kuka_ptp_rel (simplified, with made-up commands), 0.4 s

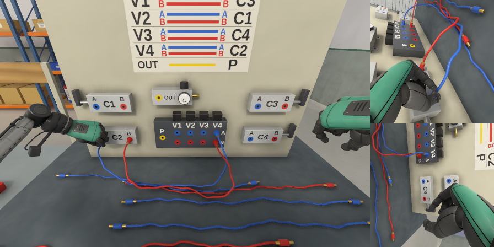R joints 72 95 -40 136 74 -71 -5, 430 -336 301, 37 -49 -79, 80 60 0, 11, tips 15 29 125, 16 65 125, 6 44 74, -10 40 66, -21 39 59. L joints 63 44 -31 59 90 -76 -103, 656 340 134, 56 0 -83, 0 100 0, 0, tips 16 -36 124, 17 -54 126, 6 -44 74, -10 -40 66, -22 -39 59. Torso joints 268. Base. Head 0 22. Camera 138 0 501, 89 0 -46, 0 -100 0

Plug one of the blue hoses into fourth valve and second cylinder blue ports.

R: PTP_REL {A1 -0.20, A2 -0.78, A3 -0.05, A4 -0.49, A5 -0.47, A6 -0.35, A7 -0.10}
L: PTP_REL {A1 3.64, A2 -3.26, A3 -1.03, A4 -7.01, A5 -1.19, A6 -0.44, A7 -2.96}
L: GRIP(0.1)
L: SET_thumb({thumb_x 2.9, thumb_y -16.2, thumb_z -11.4})
L: SET_index({index_x 4.6, index_y 16.1, index_z -13.4})
L: SET_middle({middle_x 0.0, middle_y -0.1, middle_z -2.2})
L: SET_ring({ring_x 0.1, ring_y 0.1, ring_z -3.5})
L: SET_little({little_x 1.0, little_y -1.0, little_z -2.6})
SET_base({forward -0.6, left 0.0, turn_left 0.08})
